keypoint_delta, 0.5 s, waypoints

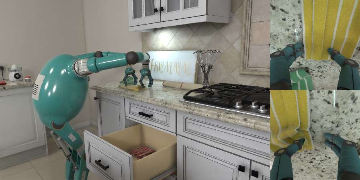R 83 308 1781, 1 100 0, 82 -1 57, 52, tips 0 -35 146, 12 34 147, -12 34 147. L -50 310 1912, 3 100 0, -86 3 -50, 70, tips 0 44 146, 12 -44 146, -12 -43 146. Base. Camera 1242, -1 19 98, 100 3 0

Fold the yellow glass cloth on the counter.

R495499495515500508486501489t500509500i500491500m500491500 L500502500497501498505500502t500500500i500500500m500500500 B500500500
